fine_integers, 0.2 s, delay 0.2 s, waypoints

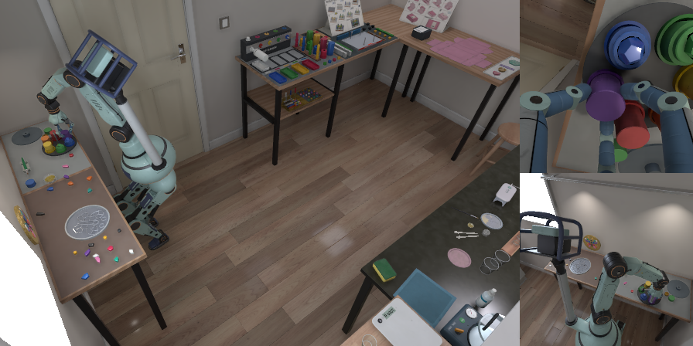R 234 -291 57, 0 0 -100, 99 -16 0, 39, tips 0 -28 146, 23 13 146, -24 15 146. Base. Camera 294 1712 1411, -42 -56 -71, -80 59 1
23400,-29107,5739,23898,20376,13,3900,0,-2767,14564,2318,1257,14590,-2437,1470,14577,0,0,0

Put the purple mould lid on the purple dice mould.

23469,-29021,7424,23909,20387,16,6543,0,-4009,14618,3456,1983,14591,-3563,2118,14632,57,-6,7
